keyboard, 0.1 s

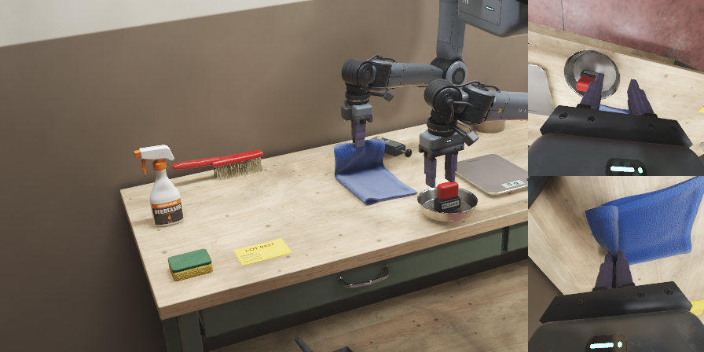R 214 734 1749, 0 100 0, 26 1 -97, 9. L 369 709 1422, 0 100 1, -93 1 -37, 45. Camera 843, -4 42 90, 100 8 0

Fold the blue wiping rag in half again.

R> d7 f4 s21 x2
